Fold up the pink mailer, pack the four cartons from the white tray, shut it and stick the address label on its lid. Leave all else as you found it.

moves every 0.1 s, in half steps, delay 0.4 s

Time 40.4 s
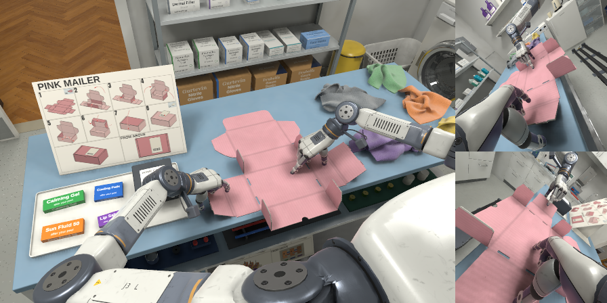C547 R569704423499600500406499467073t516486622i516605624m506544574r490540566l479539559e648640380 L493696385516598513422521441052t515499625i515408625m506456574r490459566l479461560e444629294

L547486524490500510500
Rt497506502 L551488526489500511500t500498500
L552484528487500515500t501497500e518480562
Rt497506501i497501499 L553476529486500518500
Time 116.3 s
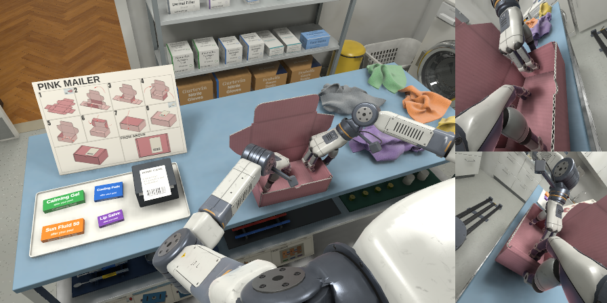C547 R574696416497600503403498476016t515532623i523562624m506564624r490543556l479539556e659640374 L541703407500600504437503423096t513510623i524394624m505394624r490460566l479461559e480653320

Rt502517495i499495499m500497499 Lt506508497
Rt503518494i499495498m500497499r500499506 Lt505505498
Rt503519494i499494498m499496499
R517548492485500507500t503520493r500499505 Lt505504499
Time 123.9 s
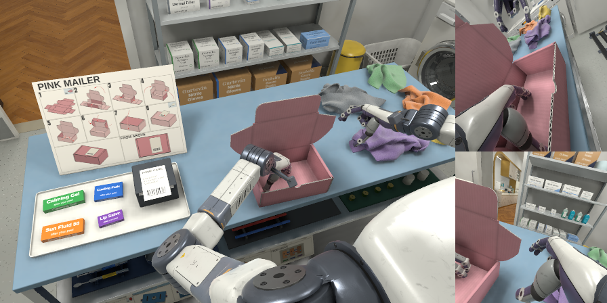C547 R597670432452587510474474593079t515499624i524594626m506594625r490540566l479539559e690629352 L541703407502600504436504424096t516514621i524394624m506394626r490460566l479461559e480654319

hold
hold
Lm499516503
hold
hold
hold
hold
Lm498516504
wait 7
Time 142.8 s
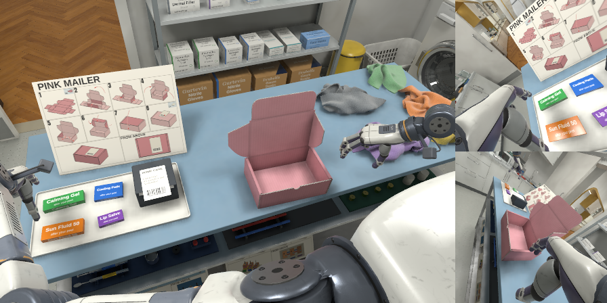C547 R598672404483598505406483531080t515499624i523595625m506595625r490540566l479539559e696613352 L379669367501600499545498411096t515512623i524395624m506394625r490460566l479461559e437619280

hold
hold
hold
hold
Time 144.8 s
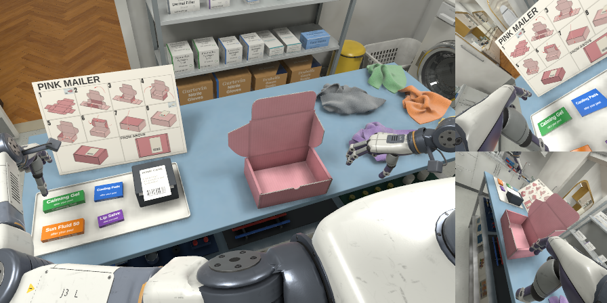C547 R600671396484599507411483541080t515499624i523595625m506595625r490540566l479539559e691613334 L378670384501600498535498406096t515512623i524395624m506394625r490460566l479461559e425616291

Le494476502
hold
Le497484502
hold
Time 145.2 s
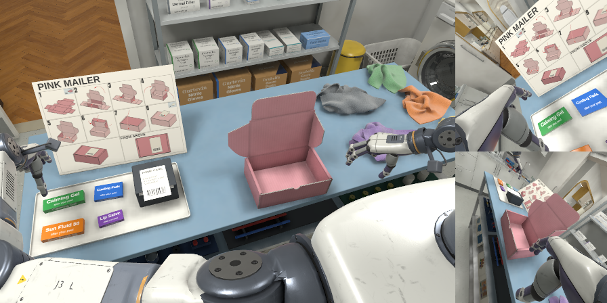C547 R599671396484599507411483541080t515499624i523595625m506595625r490540566l479539559e691613334 L378670384501600498535498406096t515512623i524395624m506394625r490460566l479461559e423611291

hold
hold
hold
hold
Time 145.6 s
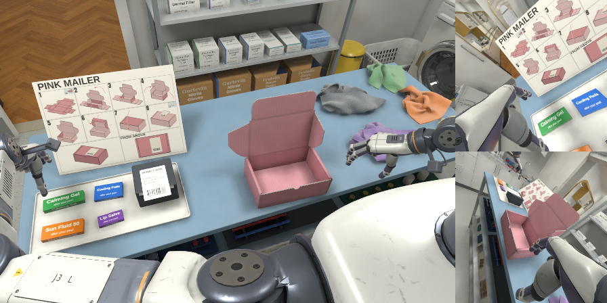C547 R599671396484599507411483541080t515499624i523595625m506595625r490540566l479539559e691613334 L378670384501600498535498406096t515512623i524395624m506394625r490460566l479461559e423607291

L502530503t500490501i500507501m500506500
L504558505501500502500t500484501i500514501m500512500
L505568506t500485501i500513500m500512500
L505558506501500502500t500489500i500511500m500512500
L504540505i500504500m500510500
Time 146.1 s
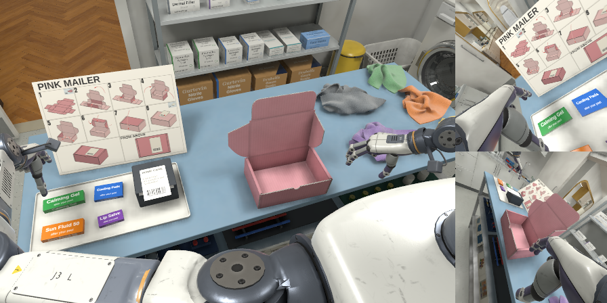C547 R599671396484599507411483541080t515499624i523595625m506595625r490540566l479539559e691613334 L378670384501600499535498406096t515512623i524395625m506394625r490460566l479461559e422606291

L502524503501500502500i500505500m500505500
L500512500t500498500i500500499m500500499
L501506502t500493500i500503500m500502500r500500499
Lt500499500i500501500m500501500
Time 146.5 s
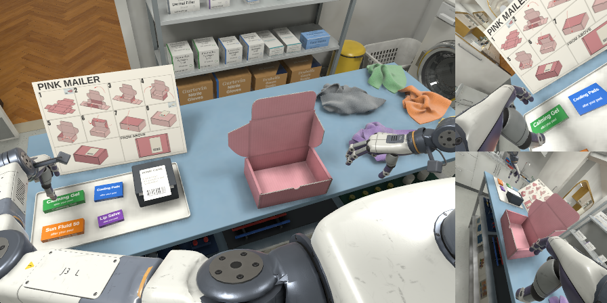C547 R599671396484599507411483541080t515499624i523595625m506595625r490540566l479539559e691613334 L379683385500600499535499406068t515494624i524412626m506410625r490460566l479461559e424611294

Lt500501500m500502500
L500500500t500503500
hold
hold
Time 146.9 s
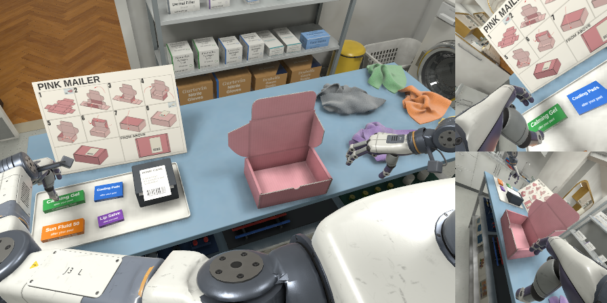C547 R599671396484599507411483541080t515499624i523595625m506595625r490540566l479539559e691613334 L379685386500600500535500406059t515488624i524415625m506414625r490460566l479461559e425613295

L498532501m500501500
L495562504502500499500
L496572505
L495558504
L498548501
L500540500
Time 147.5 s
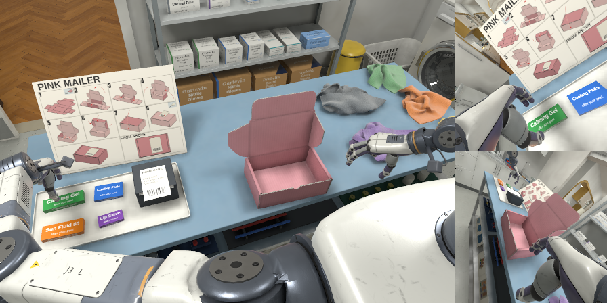C547 R599671396484599507411483541080t515499624i523595625m506595625r490540566l479539559e691613334 L379687386500600500535500406061t515491624i524415625m506415625r490460566l479461559e425614295

L500524500
L500508500
hold
hold
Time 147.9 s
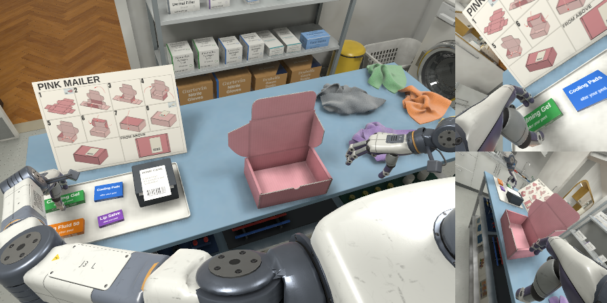C547 R599672396484599507411483541080t515499624i523595625m506595625r490540566l479539559e691613334 L378700387501600500535500406060t515491624i524415625m506415625r490460566l479461559e429622301

Lt500495500i500505500m500505500
hold
Li500505500
Lt500495500i500505500m500504500
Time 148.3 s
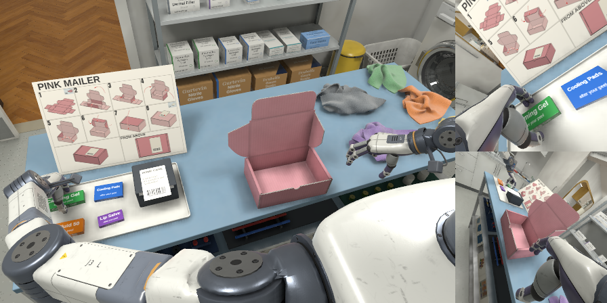C547 R600671396484598507411483541080t515499624i523595625m506595625r490540566l479539559e691613334 L378702387500600501535500406061t515491624i524415625m506416625r490460566l479461559e430623303

Li500505500m500504500
Lt500495500i500505500m500504500
Lt500495500i500505500m500504500
Lt500495500i500505500m500504500
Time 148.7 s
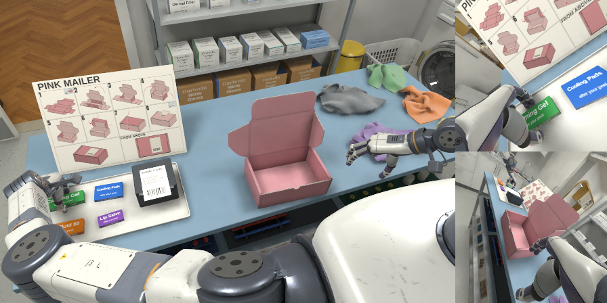C547 R600671396484598507411483541080t515499624i523595625m506595625r490540566l479539559e691613334 L378702387500600500535500406054t515489624i524420625m506420625r490460566l479461559e430623303

Lt500495500i500505500m500504500
Lt501500500i500505500m500504500
Lt500501500i500505500m500504500
Li500505500m500504501
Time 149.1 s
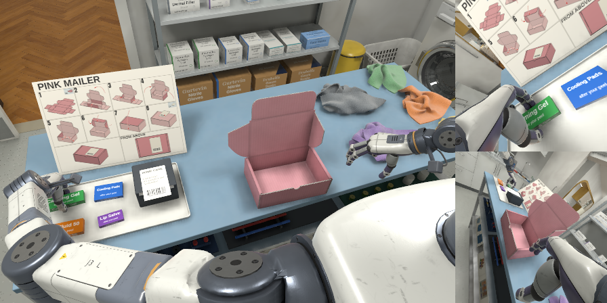C547 R600671396484598507411483541080t515499624i523595625m506595625r490540566l479539559e691613334 L378702387500600500535500406046t515486624i524425625m506425625r490460566l479461559e430623303

Li500505500m500504501
Li500506500m500505500
Li500501500m500506500
Lt500496500i500502500m500501500
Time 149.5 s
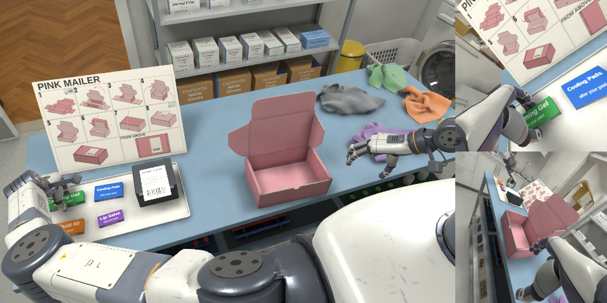C547 R600671396484598507411483541080t515499624i523595625m506595625r490540566l479539559e691613334 L378702387500600501535500406040t515486624i524431625m506431625r490460566l479461559e430623303

Lt501489499i499504499m500502499
Lt501484498i499506498m500504498r500500497l501499498
Lt501482497i499508497m500506497
Lm500507497r500500497l501499497
L499488498i499509498m500508498r500500497
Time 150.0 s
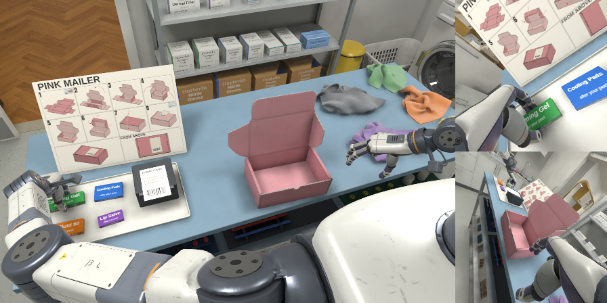C547 R600671396484598507411483541080t515499624i523595625m506595625r490540566l479539559e691613334 L378702387500600501535501406037t515486625i524434626m506435626r490460566l479461559e430623303

L500460500l500500498
L504426502500502500500m500508497r500500497l500500498
L516400501500506500500
L543400500500514500500r500499497l500499498e471440449
L582422502500528500500e477450447
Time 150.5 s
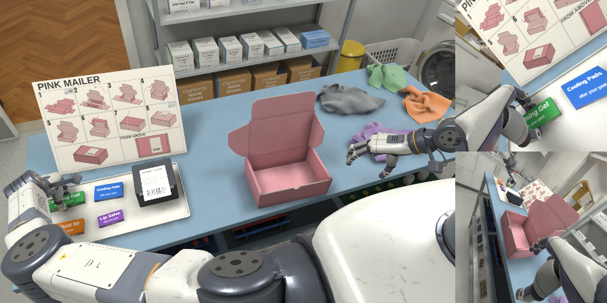C547 R600672396484599507411483541080t515499624i523595625m506595625r490540566l479539559e691613334 L379702387500600500535500406035t515484624i524434625m506434625r490460562l479460556e430623303

L615448504499540498500r500499498l500499498e484464457
L631462505499548498500
L638474504499550498500
L642488503500552497500r500499499l500499499
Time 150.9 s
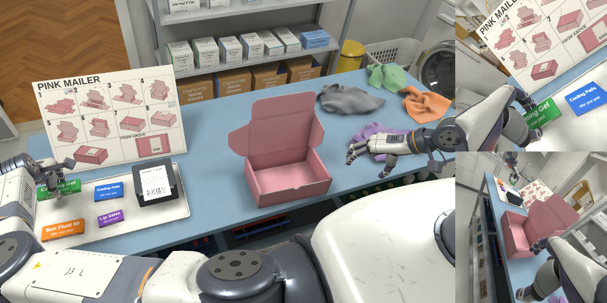C547 R599671396484599507411483541080t515499624i523595625m506595625r490540566l479539559e691613334 L382684387500600500530500405035t515485624i524435626m507435625r490460559l478460554e424613294

L643496505500552497500
L643500505500552497500
L647500507500552500500r500498499
L645500507500550500500e506512531
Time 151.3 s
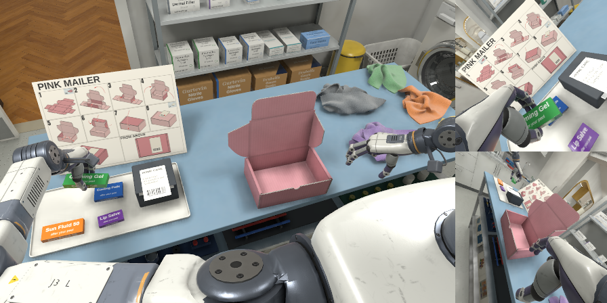C547 R599671396484599507411483541080t515499624i523595625m506595625r490540566l479539559e691613334 L407675388499600500500500400035t515485624i524435626m507435625r490459557l478459552e422607286

L645500507499552498500e509514541
L643500505500552497500
L643500505500552497500
L643500505499550498500
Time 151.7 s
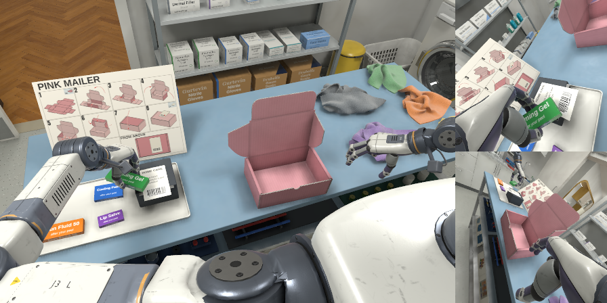C547 R599671396484599507411483541080t515499624i523595625m506595625r490540566l479539559e691613334 L436675388500600500464500407035t515485624i524435626m507435625r490458556l478458551e422609287

L643500505500550500500
L645500507500550500500e536528579
L639500513500544500500e544524585
L638502524499536498500e554524592
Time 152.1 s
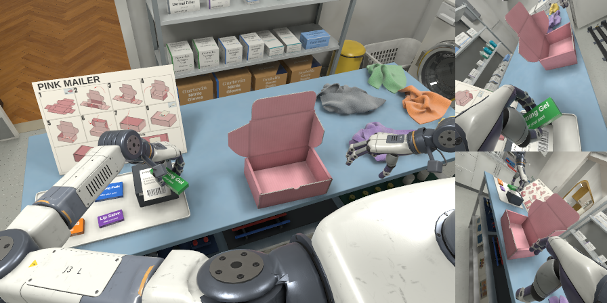C547 R599671396484599507411483541080t515499624i523595625m506595625r490540566l479539559e691613334 L466675389500600500433500425035t515485624i524435626m507435625r490457556l478458551e425613296

L637504536499528498500e566524598
L634504545500520500500
L633504551500518500500
L629506549500516500500
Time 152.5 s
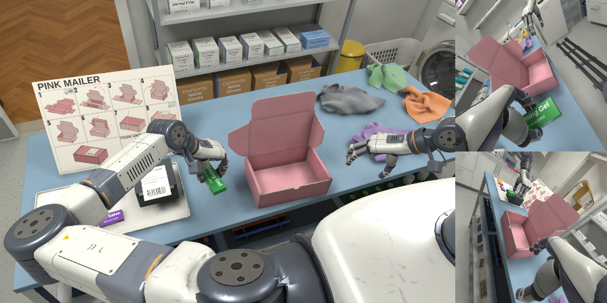C547 R599671396484599507411483541080t515499624i523595625m506595625r490540566l479539559e691613334 L495675391500600500412500452035t515485624i524435626m507435625r490457556l478458551e432619312

L624508543502512499500
L611512535502508499500e585508560
L599516529e579504550
L591516526t502483497m499508497
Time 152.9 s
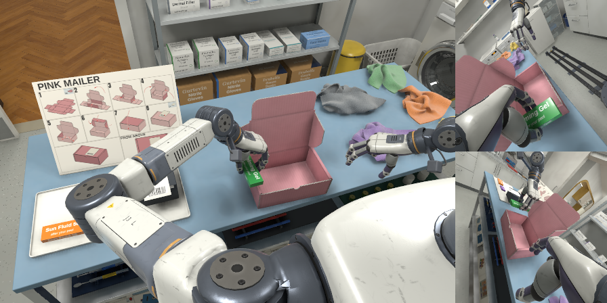C547 R599672396484599507411483541080t515499624i523595625m506595625r490540566l479539559e691613334 L522676399500600499405500468035t515485624i524435626m507435625r490457556l478458551e447624332

L570514519
L536508510
L508502504
hold
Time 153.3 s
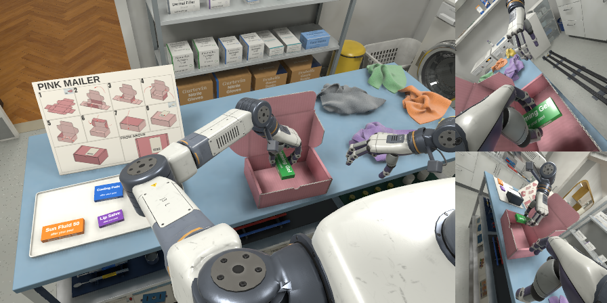C547 R599671396484599507411483541080t515499624i523595625m506595625r490540566l479539559e691613334 L546678407500600499403500474035t515485624i524435626m507435625r490457556l478458551e466626345

hold
hold
hold
Rt500506500i500495500m500495500 L500538500
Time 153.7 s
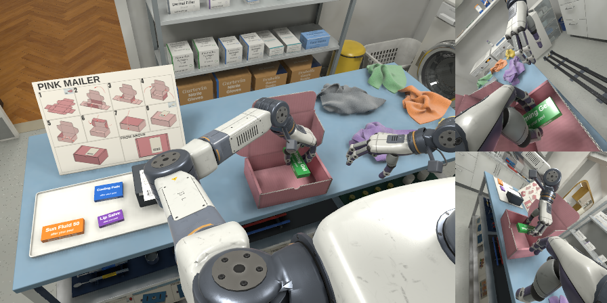C547 R600672396484599507411483541080t515499624i523595625m506595625r490540566l479539559e691613334 L555680410500600499403500474035t515484624i524435626m506435625r490457556l478458551e474627349

L500576500
Rt500506500i500495500m500495500 L500594497
Rt500506500i500495500m500495500 L500582500
Rt500505500i500495500m500495500 L500568500
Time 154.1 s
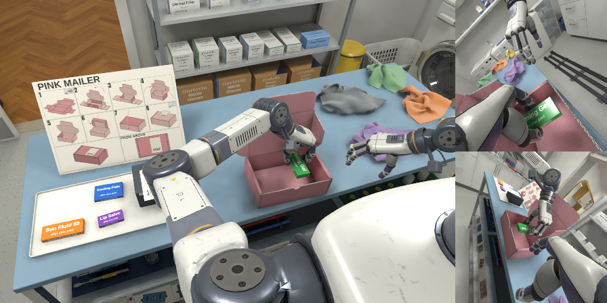C547 R599671396484599507411483541080t515499624i523595625m506595625r490540566l479539559e691613334 L555680410500600500403500474035t515484624i524435626m506435625r490457556l478458551e474627349

Rt500505500i500495500m500495500 L500548500
Rt500505500i500495500m500495500 L500526500
Rt500505500i500495500m500495500
Rt500504500i500495500m500495500 L499506498
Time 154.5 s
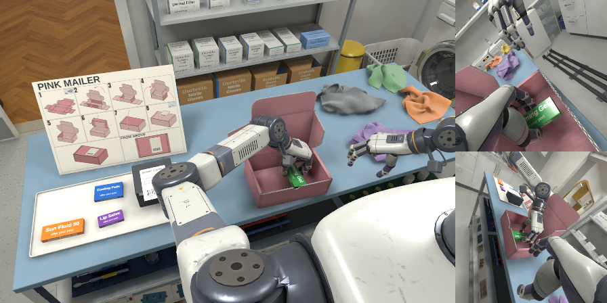C547 R599671396484599507411483541066t515507624i523588625m506588625r490540566l479539559e691612334 L555696410501600499403500474035t515485624i524435626m506435625r490457556l478458551e478634346

Rt500504500i501495500m500495500
Rt500504500i501495500m500495500
Rt500504500i500495500m500495500
Rt500504500i500495500m500495500
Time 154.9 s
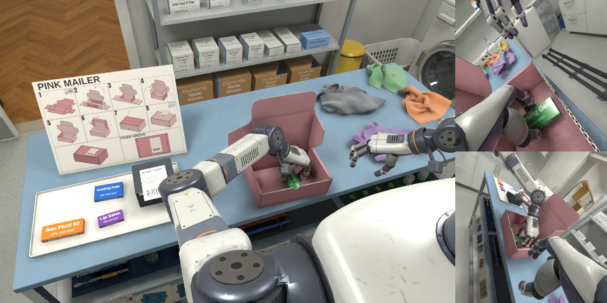C547 R599671396484599507411483541053t515513624i523581625m506582625r490540566l479539559e691612334 L555702410501600500403501474035t515485624i524435626m506435625r490457556l478458551e480637345

Rt500504500i500495500m500495500
Rt500504500i500495500m500495500 Lt500484498i499507498m500506498
Rt500504500i500495500m500495500 Lt500493499i500503499m500503499
Rt500504500i500495500m500495500 Lt500501500i500499500m500499500
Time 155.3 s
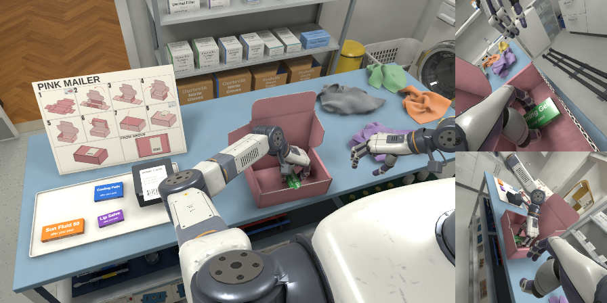C547 R599671396484599507411483541042t515518624i524575625m506575625r490540566l479539559e691613334 L555702410501600500403501474035t515485624i524435625m506435625r490457556l478458551e480637345

Rt500504500i500495500m500495500 Lt500503500i500497500m500497500
Rt500504500i500495500m500495500 Lt500504500i500495500m500495500
Rt500504500i500495500m500495500 Lt500511500i501480500m500481500r500501502l500501501
Rt500504500i500495500m500495500 Lt500513500i500477500m500478500r500502506l501502505
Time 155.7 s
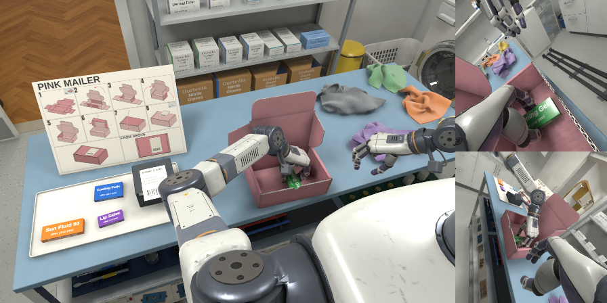C547 R599671396484599507411483541031t515522624i524569625m506569625r490540566l479539559e691613334 L555702410501600500403501474035t515485624i524435625m506435625r490457556l478458551e480637345

Rt500504500i500495500m500495500 Lt500512500i499479499m500480499r500501504l500501503
Rt500504500i500495500m500495500 Lt501500500i499486498m500488499r500503504l501501505
Rt500505500i500494500m500495500 L500486500t500496500i499493499m500493500r500501505l501501505e492486506
Rt500505500i500494500m500495500 L500462500t500493500i500505501m500503501r500501505
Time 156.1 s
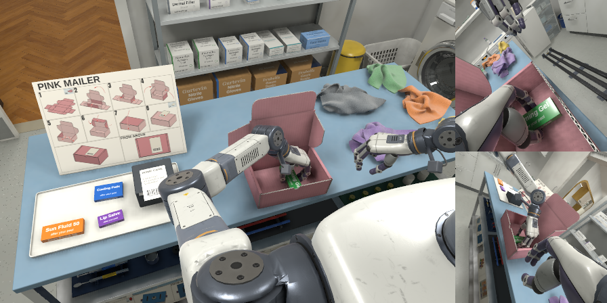C547 R599671396484599507411483541020t515527624i524562625m506562625r490540566l479539559e691613334 L555702410501600500403501474046t515490624i524429625m506428625r490457556l478458551e480637345

Rt500505500i500494500m500494500 L498430501t500493500i500509501
Rt500505500 L497414500m500505501
Rt499505500 L479410496t500498500i500502500m500501500
Rt499505500 L455426487t500493500i500503501m500504500r500500499l500500499
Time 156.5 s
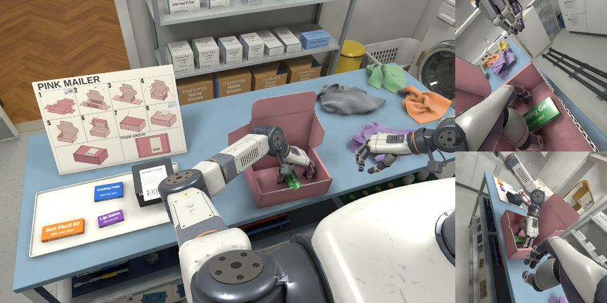C547 R599671396484599507411483541009t515532624i524556626m506556626r490540566l479539559e691613334 L555702410500600500403500474075t515498624i523407624m506408624r490460563l479460557e480637345

Rt500505500 L427440481t500499500i500501500m500501500r500500501l500501500
Rt501507497i499497498m500496498 L409452474m500502500e419472467
Rt502514494i498493497m499493496r500500498l500501498 L390470466498496501500m500501500l500500501
Rt502516493i497492496m499492495r500500497l501500497 L380486459500490500500
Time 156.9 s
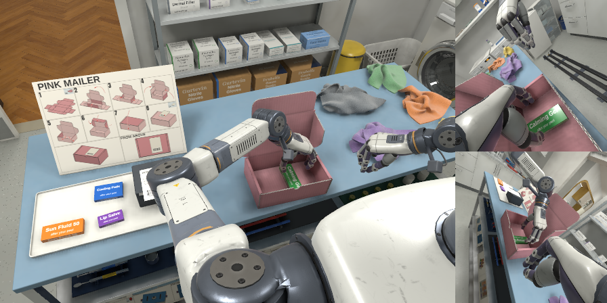C547 R599671396484599507411483541000t515538624i524550626m506550626r490540566l479539559e691612334 L554686410500600500403500474062t515491624i523415625m506413625r490460566l479461560e474630347

Rt501512496i498494498m499494497l501501497 L372496453500484500500
Rt500502499i499499499m500499499r500500497l501501497 L372498450497484500500
Rt500502500i500499500m500499500r499500497l500500498 L372496453497482500500e420476410
Rt500502500m500499500l500500498 L370498454498480501500e426472405
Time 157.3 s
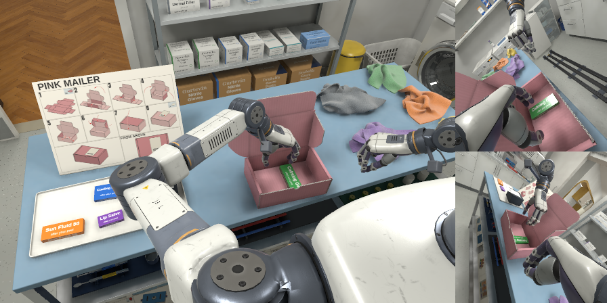C547 R599672396484598507411483541000t515542624i524549625m506549625r490540565l479539559e691613334 L536676405500600500404500473059t515490624i523416625m506415625r490460566l479461560e458624340

Rt500502499r500501498l500501499 L368498458500472500500e434468402
Rm500499499l500501500 L366500462500462500500
Ri499498499r500501500l500500501 L365500463500456500500
Rt501503499m500499499 L369502465498454501500
